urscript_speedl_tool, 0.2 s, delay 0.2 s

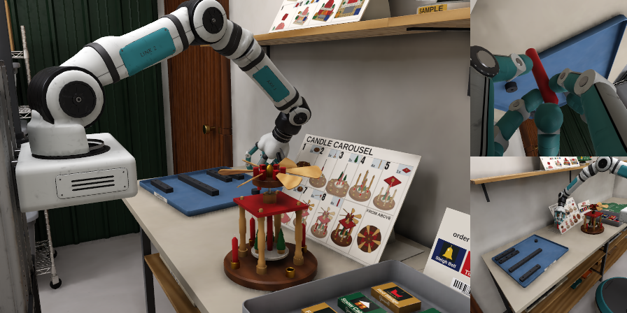R 69 354 1353, -42 82 39, -60 -58 55, 43, tips 0 -39 147, 13 -4 146, 17 23 147, 13 -17 93, -13 -3 146. Base. Camera 506, -1 22 98, 100 2 0

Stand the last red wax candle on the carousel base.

speedl(in_tool([0.001, -0.001, -0.002, 0.00, 0.00, 0.00]), a=5)
rq_move(186)
set_thumb([0.000, 0.000, 0.000])
set_index([0.000, 0.000, 0.000])
set_middle([0.000, 0.000, 0.000])
set_ring([0.000, 0.000, 0.000])
set_little([0.000, 0.000, 0.000])
set_base([-0.015, -0.184, 0.00])
